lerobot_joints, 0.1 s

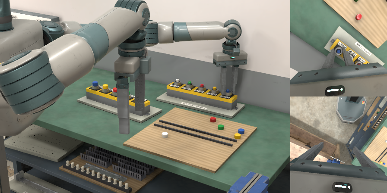R joints 113 39 -87 115 -66 98 -102, 495 -166 311, 0 0 -100, 0 100 0, 128. L joints 77 56 -68 50 77 -94 110, 663 656 80, 0 0 -100, -89 -46 0, 32. Torso joints 708. Base. Camera 807 -1221 820, -24 89 -38, 97 25 0
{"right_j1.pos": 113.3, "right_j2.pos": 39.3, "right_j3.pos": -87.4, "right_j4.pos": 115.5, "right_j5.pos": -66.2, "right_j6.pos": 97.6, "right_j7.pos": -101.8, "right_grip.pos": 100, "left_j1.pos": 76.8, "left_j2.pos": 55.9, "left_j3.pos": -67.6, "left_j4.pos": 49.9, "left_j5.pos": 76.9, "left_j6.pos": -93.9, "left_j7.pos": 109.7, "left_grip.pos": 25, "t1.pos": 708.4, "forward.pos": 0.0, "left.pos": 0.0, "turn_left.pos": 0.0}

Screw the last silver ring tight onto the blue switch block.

{"right_j1.pos": 113.3, "right_j2.pos": 39.2, "right_j3.pos": -87.4, "right_j4.pos": 115.4, "right_j5.pos": -66.2, "right_j6.pos": 97.6, "right_j7.pos": -101.8, "right_grip.pos": 100, "left_j1.pos": 77.3, "left_j2.pos": 55.9, "left_j3.pos": -68.6, "left_j4.pos": 49.6, "left_j5.pos": 77.5, "left_j6.pos": -93.5, "left_j7.pos": 75.0, "left_grip.pos": 0, "t1.pos": 708.2, "forward.pos": 0.0, "left.pos": -0.1, "turn_left.pos": 0.0}
